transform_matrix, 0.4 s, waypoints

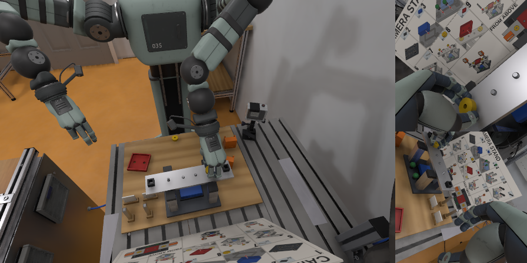R 436 -267 222, 0 -1 -100, 86 51 -1, 44, tips 12 11 105, 20 68 106, 6 68 105, -8 34 55. L 565 50 137, 0 0 -100, -98 -18 0, 16, tips 14 -25 104, 20 -54 105, 5 -53 105, -9 -36 47. Base. Camera 844 -40 635, -65 13 -75, 20 98 0
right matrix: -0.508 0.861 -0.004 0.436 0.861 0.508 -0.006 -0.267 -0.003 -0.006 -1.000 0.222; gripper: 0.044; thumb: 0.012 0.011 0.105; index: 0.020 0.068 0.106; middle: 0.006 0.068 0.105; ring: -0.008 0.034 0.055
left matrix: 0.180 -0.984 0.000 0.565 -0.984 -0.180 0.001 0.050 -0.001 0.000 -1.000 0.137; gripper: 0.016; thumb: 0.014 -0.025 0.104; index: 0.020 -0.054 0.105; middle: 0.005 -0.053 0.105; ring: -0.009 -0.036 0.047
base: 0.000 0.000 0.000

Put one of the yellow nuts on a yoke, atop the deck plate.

right matrix: -0.508 0.861 -0.004 0.436 0.861 0.508 -0.008 -0.266 -0.005 -0.008 -1.000 0.223; gripper: 0.045; middle: 0.005 0.068 0.105
left matrix: -0.683 -0.730 0.000 0.564 -0.730 0.683 0.008 0.052 -0.006 0.005 -1.000 0.137; gripper: 0.001; thumb: 0.015 -0.038 0.099; index: 0.019 -0.047 0.103; middle: 0.004 -0.047 0.103
base: 0.000 0.000 -0.001
